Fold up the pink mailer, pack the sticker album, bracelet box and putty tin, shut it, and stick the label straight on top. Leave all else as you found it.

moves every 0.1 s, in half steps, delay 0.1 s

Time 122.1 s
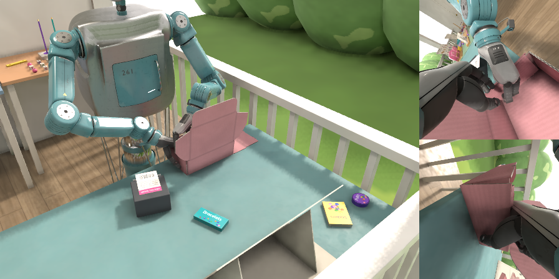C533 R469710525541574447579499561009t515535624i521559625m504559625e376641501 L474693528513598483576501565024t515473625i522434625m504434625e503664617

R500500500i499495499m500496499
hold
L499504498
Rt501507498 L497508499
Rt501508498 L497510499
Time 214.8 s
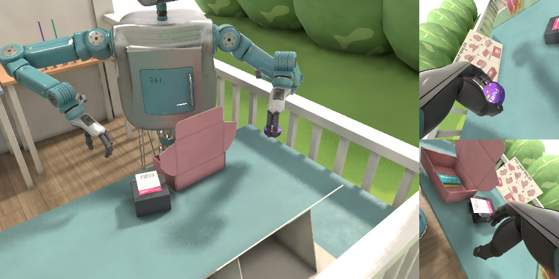C533 R402672498500600500589500454066t515506625i521587626m504588626e324610551 L551652500500600500522500598051t515486624i522420625m504420625e578644576

B474469568
B472466572
B471466573
B471466572
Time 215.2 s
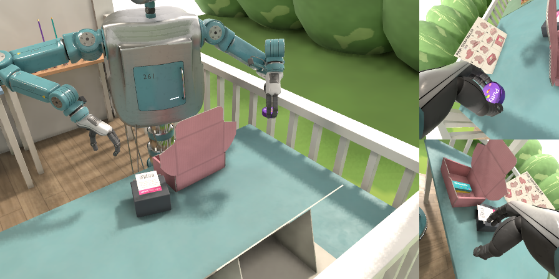C533 R408672499500600500597500474066t515506625i521587626m504588626e320610534 L552652533500600500500500600051t515486624i522420625m504420625e564644611

B473468569
B475471564
B478474557
B481478547
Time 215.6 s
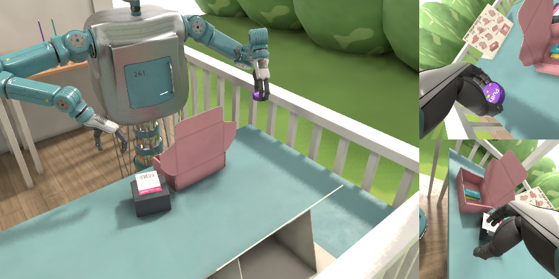C533 R412672501500600500600500495066t515506625i521587626m504588626e319610516 L547652564500600500479500598051t515486624i522420625m504420625e541644644

B485484536
B490490524
B496495512
hold
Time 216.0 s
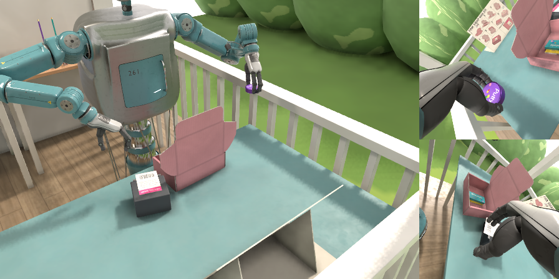C533 R414672503500600500600500505066t515506625i521587626m504588626e320610507 L542652579500600500470500595051t515486624i522420625m504420625e525644660

hold
hold
Lt500481497i498512499m501507499
hold
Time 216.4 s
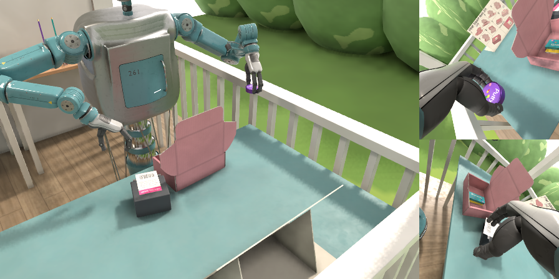C533 R415672503500600500600500505066t515506625i521587626m504588626e321610506 L542652579500600500470500595051t515486624i522420625m504420625e525644660

hold
L477504483500508500500
L450506464500518500500
L424510444500526500500
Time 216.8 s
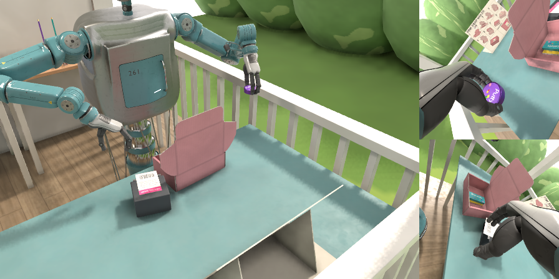C533 R415672503500600500600500505066t515506625i521587626m504588626e321610506 L539653576500600500474500596051t515486624i520420625m504420625e525644660

L406512432500530500500
L398514427498534501500e500528419
L398514427498536501500e492532410
L398516427500534500500e487530408
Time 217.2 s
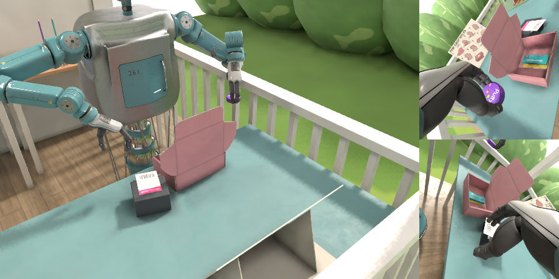C533 R415672503500600500600500505066t515506625i521587626m504588626e321610506 L519656562500600500497500600051t515486624i520420625m504420625e527648646

L401518428500534500500e481526410
L405528430498534501500
L409538434498532501500
L414552439498530501500
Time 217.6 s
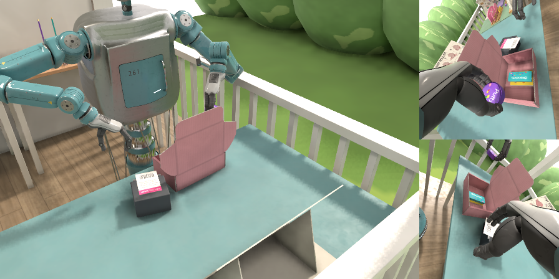C533 R415672502500600500600500505066t515506625i521587626m504588626e321610506 L498661547500600501522499598051t515486624i520420625m504420625e523653627

L420562440498530501500
L427570445498528501500
L434574450498526501500
L449582460498520501500
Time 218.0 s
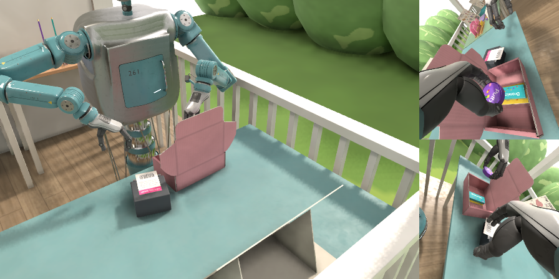C533 R415672503500600500600500505066t515506625i521587626m504588626e321610506 L481674534501600500542499591051t515486624i520420625m504420625e514658616

L465586471498516501500
L482588485498510501500
L494584494500506500500
L501568497
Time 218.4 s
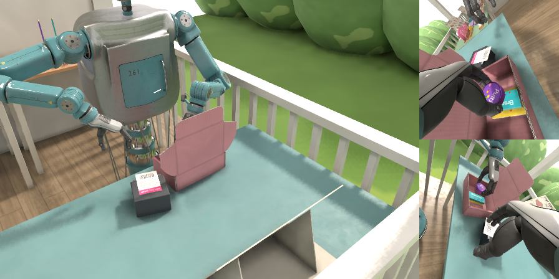C533 R415672503500600500600500505066t515506625i521587626m504588626e321610506 L474693529500600500552500585051t515486624i520420625m504420625e508663614

L502550499
L502538499
L501530502
L501518502
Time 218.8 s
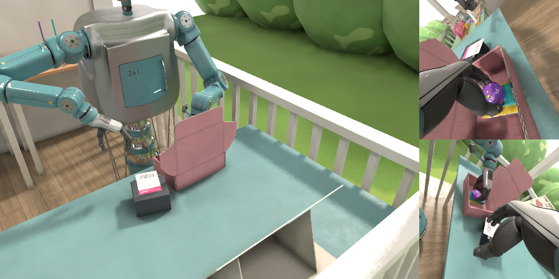C533 R415672503500600500600500505066t515506625i521587626m504588626e321610506 L474703528501600500553499585051t515486624i520420625m504420625e505665616

hold
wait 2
L502502503 B501499500
L507502508 B501496500
L511502512 B502492500
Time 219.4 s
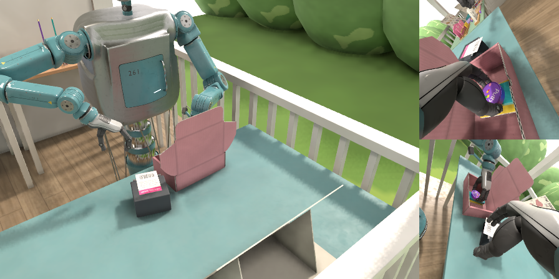C533 R415672502500600500600500505066t515506625i521587626m504588626e321610506 L474704529501600500552500585051t515486624i520420625m504420625e505665616

L513502515 B502490500
L515502519 B502488500
L518502520 B503487500
L516502521 B503487500
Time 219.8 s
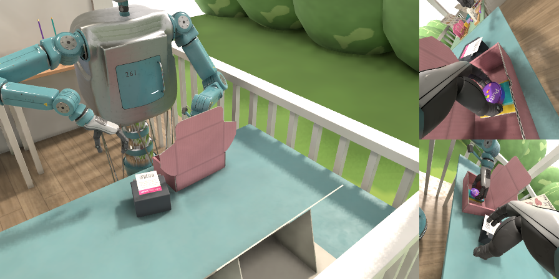C533 R412672499500600500600500505066t515506625i521587626m504588626e318610503 L474704528501600500552500585051t514486624i520420625m504420625e504665617

L515502519 B503488499
L515502519 B502489499
L513502515 B502491500
L509502511 B501494500
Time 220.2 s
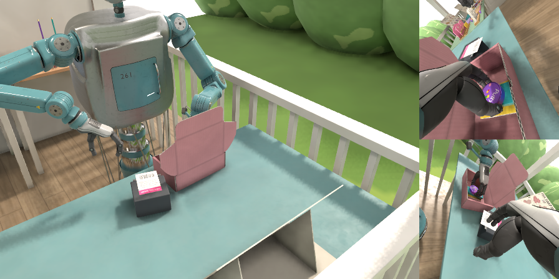C533 R408672495500600500600500505066t515506625i521587626m504588626e314610498 L474704528501600500553500585051t514486624i520420625m504420625e503664617

B501497500
hold
hold
hold
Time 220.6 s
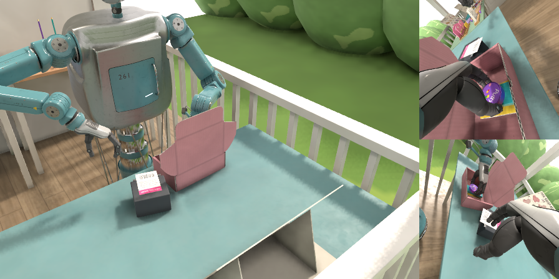C533 R407672493500600500600500505066t515506625i521587626m504588626e313610497 L474704528501600500553500585051t514486624i520420625m504420625e502664617

L500500500
hold
Re499510503
hold
Re499518505
hold
